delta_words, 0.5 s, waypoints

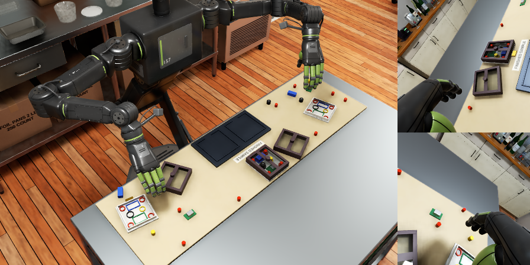R -150 988 767, 0 100 1, 55 1 -84, 96, tips 15 -22 118, 21 111 121, 4 112 122, -13 113 118, -27 107 101. L 394 916 1188, -1 100 1, -5 -1 100, 96, tips 15 20 119, 21 -111 121, 4 -112 122, -13 -113 118, -28 -109 99. Base. Camera 1122, 0 72 70, 100 0 0

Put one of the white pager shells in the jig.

R left 46 down 76 near 56 cw 3t500504502i500501499m500500500r500500500l500504497 L right 60 down 80 away 10 tipnear 1 cw 22t500498501i500499500m500500501r500501500l500500500 B499500500
